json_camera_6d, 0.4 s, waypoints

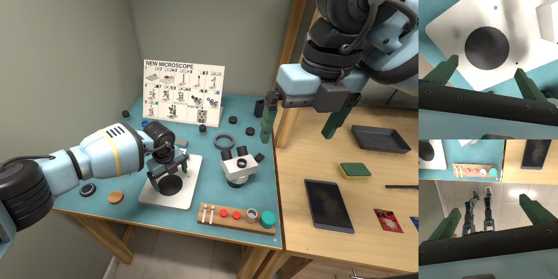R 161 -11 355, 0 72 69, 100 -7 8, 110. L -137 139 693, 3 71 70, 77 -46 44, 105. Base. Head -6 43. Camera 652, 0 -73 -69
{"right": {"position": [0.161, -0.011, 0.355], "rotation": [-0.100, -0.686, 0.721, 0.995, -0.065, 0.075], "gripper": 0.110}, "left": {"position": [-0.137, 0.139, 0.693], "rotation": [-0.636, -0.532, 0.559, 0.771, -0.462, 0.437], "gripper": 0.105}, "base": [0.000, 0.000, 0.000], "head": [-0.100, 0.758]}

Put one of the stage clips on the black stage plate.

{"right": {"position": [0.161, -0.011, 0.354], "rotation": [-0.100, -0.686, 0.721, 0.995, -0.066, 0.075], "gripper": 0.110}, "left": {"position": [-0.119, 0.147, 0.684], "rotation": [-0.923, -0.214, 0.319, 0.377, -0.666, 0.644], "gripper": 0.105}, "base": [0.000, 0.000, 0.000], "head": [-0.100, 0.758]}
